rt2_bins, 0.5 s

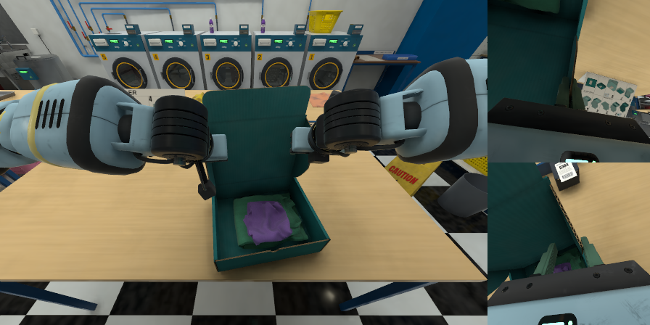R 543 -166 239, 64 -4 -76, -8 -100 -1, 47. L 514 94 238, 64 5 -77, -8 100 0, 3. Base. Head 0 42. Camera 190 0 514, 74 0 -67, 0 -100 0

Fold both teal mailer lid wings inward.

0 134 120 128 128 129 132 181 128 128 128 127 128 129 237 128 128 128 128 128
